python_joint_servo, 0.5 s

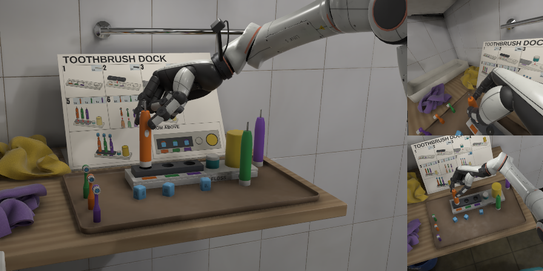R joints 8 19 89 42 70 -51, 697 149 950, -15 71 -68, 98 21 0, 8, tips 22 46 176, 22 87 178, 9 64 89, -14 60 80, -31 59 73. Torso joints 288. Camera -197 671 1190, 77 -58 -26, -60 -80 3
arm.servo_j([0.141, 0.325, 1.550, 0.740, 1.219, -0.885])
arm.gripper.move(0.008)
arm.move_thumb(0.022, 0.046, 0.176)
arm.move_index(0.022, 0.087, 0.178)
arm.move_middle(0.009, 0.064, 0.089)
arm.move_ring(-0.014, 0.060, 0.080)
arm.move_little(-0.031, 0.059, 0.073)
torso.move(0.288)

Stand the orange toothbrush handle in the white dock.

arm.servo_j([0.142, 0.338, 1.562, 0.753, 1.216, -0.913])
arm.gripper.move(0.000)
arm.move_thumb(0.023, 0.060, 0.172)
arm.move_index(0.024, 0.074, 0.174)
arm.move_ring(-0.014, 0.061, 0.079)
arm.move_little(-0.030, 0.059, 0.073)
